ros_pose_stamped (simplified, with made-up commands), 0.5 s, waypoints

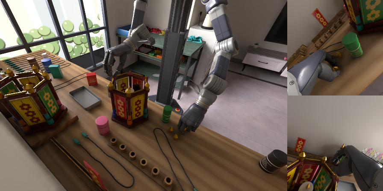R 660 -36 1013, 54 1 -84, 78 -37 50, 9, tips 15 35 124, 23 59 126, 7 58 125, -10 41 66, -22 39 59. L 606 303 799, 0 -1 -100, -94 33 0, 9, tips 15 -33 124, 24 -57 126, 6 -58 125, -10 -43 56, -22 -42 51. Base. Camera 1040 301 1307, -69 -34 -64, -47 88 4
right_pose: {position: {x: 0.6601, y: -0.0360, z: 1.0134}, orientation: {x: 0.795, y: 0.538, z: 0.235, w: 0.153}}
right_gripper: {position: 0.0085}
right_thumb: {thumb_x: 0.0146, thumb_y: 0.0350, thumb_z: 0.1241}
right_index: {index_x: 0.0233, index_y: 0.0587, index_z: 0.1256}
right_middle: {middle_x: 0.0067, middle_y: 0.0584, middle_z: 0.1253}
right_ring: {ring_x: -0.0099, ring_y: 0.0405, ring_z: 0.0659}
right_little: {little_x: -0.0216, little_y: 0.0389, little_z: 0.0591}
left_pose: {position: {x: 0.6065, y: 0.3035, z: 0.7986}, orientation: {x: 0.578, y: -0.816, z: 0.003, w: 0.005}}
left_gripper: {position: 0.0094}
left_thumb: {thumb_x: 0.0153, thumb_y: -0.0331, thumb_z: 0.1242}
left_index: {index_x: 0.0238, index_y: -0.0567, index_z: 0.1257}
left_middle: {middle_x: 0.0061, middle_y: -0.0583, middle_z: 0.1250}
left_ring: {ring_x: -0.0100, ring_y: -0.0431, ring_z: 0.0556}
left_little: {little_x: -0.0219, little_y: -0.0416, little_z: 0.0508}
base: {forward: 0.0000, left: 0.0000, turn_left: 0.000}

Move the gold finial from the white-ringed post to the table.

right_pose: {position: {x: 0.6616, y: -0.0375, z: 1.0129}, orientation: {x: 0.796, y: 0.537, z: 0.233, w: 0.154}}
right_gripper: {position: 0.0088}
right_thumb: {thumb_x: 0.0151, thumb_y: 0.0355, thumb_z: 0.1247}
right_index: {index_x: 0.0237, index_y: 0.0582, index_z: 0.1256}
right_ring: {ring_x: -0.0099, ring_y: 0.0404, ring_z: 0.0657}
right_little: {little_x: -0.0213, little_y: 0.0390, little_z: 0.0592}
left_pose: {position: {x: 0.6058, y: 0.3032, z: 0.7940}, orientation: {x: 0.578, y: -0.816, z: 0.003, w: 0.003}}
left_gripper: {position: 0.0000}
left_thumb: {thumb_x: 0.0172, thumb_y: -0.0462, thumb_z: 0.1202}
left_index: {index_x: 0.0218, index_y: -0.0474, index_z: 0.1218}
left_middle: {middle_x: 0.0059, middle_y: -0.0526, middle_z: 0.1224}
left_ring: {ring_x: -0.0102, ring_y: -0.0429, ring_z: 0.0556}
left_little: {little_x: -0.0212, little_y: -0.0407, little_z: 0.0516}
base: {forward: 0.0001, left: -0.0001, turn_left: 0.000}
